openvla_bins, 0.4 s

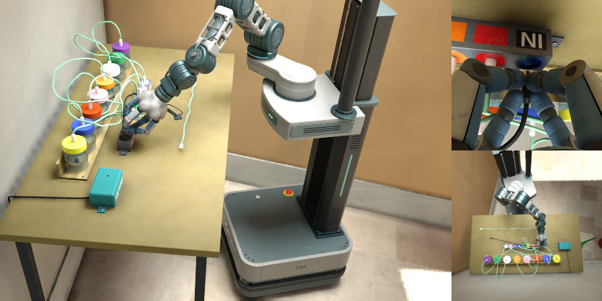R -317 -76 1654, -70 61 37, -40 9 -91, 14, tips 0 -15 155, 11 0 154, 0 18 157, -18 0 156. Base. Camera 1049, 6 -79 -61

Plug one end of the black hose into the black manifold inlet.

128 134 133 135 130 126 0 128 129 128 127 128 128 128 128 128 129 128 128 128 128 128
